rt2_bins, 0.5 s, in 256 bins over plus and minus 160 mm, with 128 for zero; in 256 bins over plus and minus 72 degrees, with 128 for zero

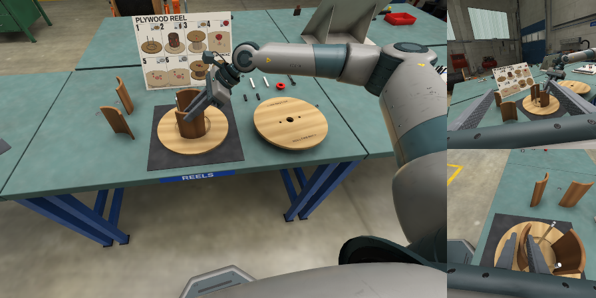R 636 -36 993, 10 69 -72, 99 -15 -1, 24. L 452 324 1200, 75 -65 -7, -65 -76 5, 128. Base. Camera 127 -19 1448, 59 -16 -79, -26 -97 0

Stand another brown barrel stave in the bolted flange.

0 125 112 159 128 128 128 208 128 128 128 128 128 128 0 128 128 128
